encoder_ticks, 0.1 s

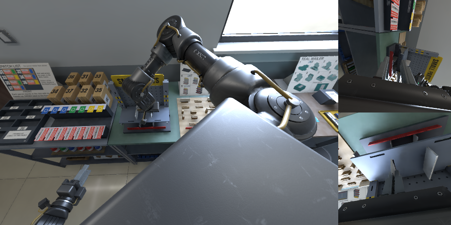R joints 93 19 -125 114 -72 -26 44, 488 -233 200, 28 -23 -93, 62 78 0, 3. L joints -8 47 -31 123 -11 -19 118, 422 189 187, 67 -61 -42, 22 -37 90, 30. Torso joints 930. Base. Head -41 56. Camera 103 -47 794, 43 -37 -83, -65 -76 0
3104,2267,628,3341,1224,1748,2547,3,1956,2580,1695,3442,1920,1835,3392,30,930,0,0,2048,1583,2683

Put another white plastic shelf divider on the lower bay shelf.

3101,2268,627,3338,1226,1745,2545,0,1956,2579,1695,3443,1920,1834,3392,30,930,0,0,2048,1583,2683
